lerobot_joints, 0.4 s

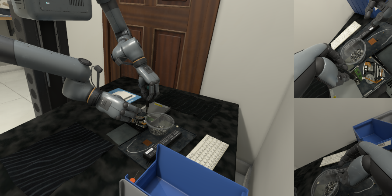R joints 36 50 -73 102 151 32 -16, 541 -29 638, 30 81 -50, 94 -34 1, 8, tips 16 29 123, 25 64 125, 6 44 75, -13 40 67. L joints 6 33 -48 111 -6 -70 54, 484 124 622, -1 8 -100, -100 5 1, 8, tips 16 -34 123, 24 -57 124, 6 -59 124, -14 -43 56. Torso joints 526. Base. Camera 882 -468 960, -50 74 -44, 81 59 7
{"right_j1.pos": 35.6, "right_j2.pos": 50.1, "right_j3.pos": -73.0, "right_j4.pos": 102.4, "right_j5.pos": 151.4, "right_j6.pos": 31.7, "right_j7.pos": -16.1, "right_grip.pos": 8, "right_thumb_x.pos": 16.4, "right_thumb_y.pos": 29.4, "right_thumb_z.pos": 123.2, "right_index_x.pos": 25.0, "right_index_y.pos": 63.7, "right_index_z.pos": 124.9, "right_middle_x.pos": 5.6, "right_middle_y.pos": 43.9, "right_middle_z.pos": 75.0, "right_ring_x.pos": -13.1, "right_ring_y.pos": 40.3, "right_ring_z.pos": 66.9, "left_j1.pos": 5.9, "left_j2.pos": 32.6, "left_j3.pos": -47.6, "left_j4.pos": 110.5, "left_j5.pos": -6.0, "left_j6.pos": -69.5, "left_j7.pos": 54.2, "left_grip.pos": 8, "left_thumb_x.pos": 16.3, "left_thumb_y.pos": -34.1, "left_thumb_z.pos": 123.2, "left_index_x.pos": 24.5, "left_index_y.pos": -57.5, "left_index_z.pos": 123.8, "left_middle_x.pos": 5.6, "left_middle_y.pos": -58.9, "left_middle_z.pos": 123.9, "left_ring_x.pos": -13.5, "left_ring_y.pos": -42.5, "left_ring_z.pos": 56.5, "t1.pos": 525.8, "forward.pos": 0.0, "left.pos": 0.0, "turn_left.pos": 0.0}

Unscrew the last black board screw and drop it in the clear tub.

{"right_j1.pos": 35.5, "right_j2.pos": 50.1, "right_j3.pos": -72.9, "right_j4.pos": 102.2, "right_j5.pos": 151.3, "right_j6.pos": 31.6, "right_j7.pos": -16.0, "right_grip.pos": 8, "right_thumb_x.pos": 16.5, "right_thumb_y.pos": 29.4, "right_thumb_z.pos": 123.7, "right_index_x.pos": 25.0, "right_index_y.pos": 63.0, "right_index_z.pos": 124.9, "right_middle_x.pos": 5.6, "right_middle_y.pos": 43.9, "right_middle_z.pos": 75.2, "right_ring_x.pos": -13.2, "right_ring_y.pos": 40.3, "right_ring_z.pos": 67.0, "left_j1.pos": 20.5, "left_j2.pos": 55.7, "left_j3.pos": -56.1, "left_j4.pos": 113.1, "left_j5.pos": 40.4, "left_j6.pos": -40.2, "left_j7.pos": 7.3, "left_grip.pos": 0, "left_thumb_x.pos": 21.9, "left_thumb_y.pos": -70.0, "left_thumb_z.pos": 105.2, "left_index_x.pos": 23.0, "left_index_y.pos": -39.0, "left_index_z.pos": 115.2, "left_middle_x.pos": 5.6, "left_middle_y.pos": -39.0, "left_middle_z.pos": 112.1, "left_ring_x.pos": -13.4, "left_ring_y.pos": -42.4, "left_ring_z.pos": 56.6, "t1.pos": 526.6, "forward.pos": 0.0, "left.pos": 0.1, "turn_left.pos": 0.0}
